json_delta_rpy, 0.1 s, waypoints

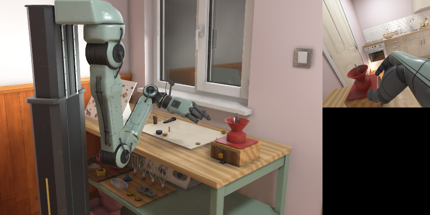R 424 291 190, 73 37 -57, 55 -81 18, 31, tips 20 21 149, 20 90 150, 8 52 89, -14 48 80. Base. Camera 514 -1148 573, -19 95 -23, 98 19 0

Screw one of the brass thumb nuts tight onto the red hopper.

{"arm": {"position": {"x": -39.1, "y": 43.3, "z": -20.0}, "rotation": {"roll": -7.2, "pitch": 5.8, "yaw": 15.4}, "grip": 0.26, "thumb": {"thumb_x": 0.1, "thumb_y": 1.3, "thumb_z": -0.3}, "index": {"index_x": 0.1, "index_y": -0.1, "index_z": -0.2}, "middle": {"middle_x": 0.0, "middle_y": 0.0, "middle_z": 1.2}, "ring": {"ring_x": 0.3, "ring_y": 0.0, "ring_z": 0.7}}, "base": {"forward": 0.5, "left": 0.0, "turn_left": -0.1}}
